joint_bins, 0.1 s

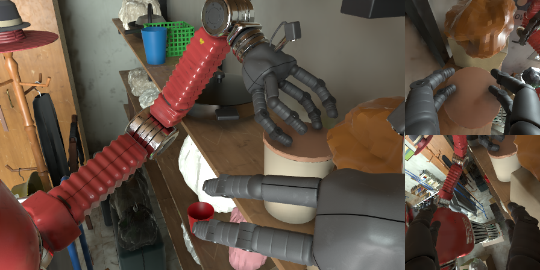R joints 107 33 -41 91 -49 97 -66, 340 -70 1744, -10 75 -65, 87 -25 -42, 126, tips 18 -74 147, 18 74 147, -18 74 147, -18 -74 147. L joints 102 34 -41 80 -73 94 -100, 511 123 1731, 28 -76 -59, -94 -34 0, 66, tips 18 41 147, 18 -41 147, -18 -41 146, -18 41 147. Torso joints 740. Camera 199 -243 1961, 30 82 -49, 94 -34 0

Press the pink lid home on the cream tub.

128 128 128 128 128 128 128 255 128 128 128 128 128 128 128 128 128 128 128 128 126 128 128 129 128 127 127 134 128 128 128 128 128 128 128 128 128 128 128 128 128
